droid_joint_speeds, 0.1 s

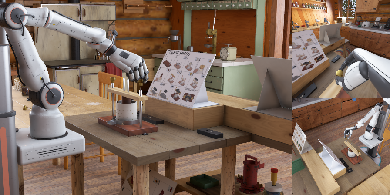R joints -5 -29 138 -59 45 104, 522 -44 266, 52 20 -83, 35 -94 0, 12, tips 21 44 176, 22 90 177, 10 64 89, -14 61 79, -31 60 72. Torso joints 453. Base. Camera -691 -1715 567, 59 79 -18, 80 -60 0

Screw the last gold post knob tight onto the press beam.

[-0.13, -0.05, 0.14, -0.40, -0.02, 0.44, 1.00, 0.000, 0.000, 0.000, 0.000, 0.000, 0.000, 0.000, 0.000, 0.000, 0.000, 0.000, 0.000, 0.000, 0.000, 0.000, 0.000, 0.000, 0.000, 0.00]
